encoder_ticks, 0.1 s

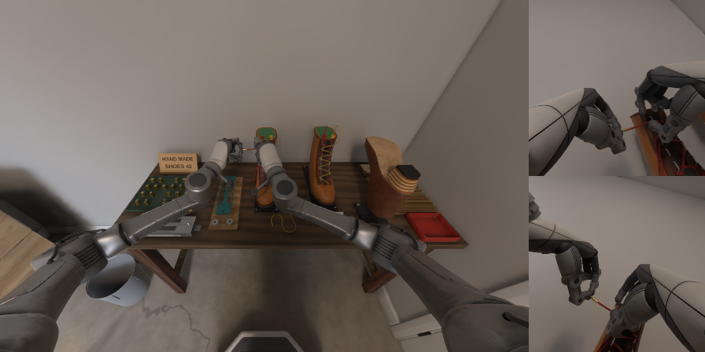R joints 42 27 -57 94 -57 -44 100, 720 31 229, 86 31 -40, 38 13 91, 5, tips 17 35 122, 18 66 124, 7 47 80, -11 43 71. L joints 36 43 -50 100 -50 -31 119, 727 92 223, 74 -48 -47, -55 -1 -84, 0, tips 19 -44 123, 19 -57 125, 7 -48 68, -11 -47 61. Torso joints 671. Base. Head 0 42. Camera 139 0 617, 74 0 -67, 0 -100 0
2524,2350,1400,3118,1401,1545,3185,5,17,35,122,18,66,124,7,47,80,-11,43,71,2460,2535,1478,3181,1479,1696,3398,0,19,-44,123,19,-57,125,7,-48,68,-11,-47,61,671,0,0,2048,2048,2525

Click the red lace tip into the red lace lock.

2532,2345,1396,3118,1424,1545,3167,5,17,35,122,18,66,124,7,47,80,-11,43,71,2471,2563,1456,3209,1536,1674,3367,0,20,-56,118,21,-48,120,7,-48,67,-11,-47,61,671,0,0,2048,2048,2525
